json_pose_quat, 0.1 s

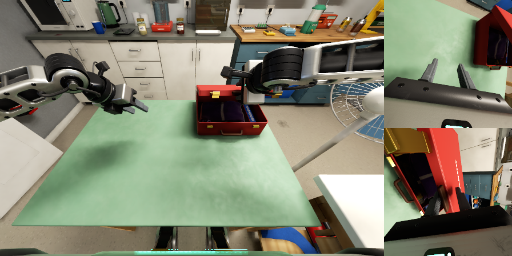R 517 -170 208, 72 0 -69, 69 0 72, 37. L 472 193 161, 45 -31 -84, -15 -95 27, 48. Base. Head 0 49. Camera 118 0 461, 66 0 -75, 0 -100 0
{"right": {"position": [0.517, -0.170, 0.208], "rotation": [0.278, 0.649, 0.651, 0.279], "gripper": 0.037}, "left": {"position": [0.472, 0.193, 0.161], "rotation": [0.150, 0.958, -0.038, 0.240], "gripper": 0.048}, "base": [0.000, 0.000, 0.000], "head": [-0.001, 0.849]}

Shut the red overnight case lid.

{"right": {"position": [0.508, -0.170, 0.189], "rotation": [0.278, 0.649, 0.652, 0.277], "gripper": 0.036}}
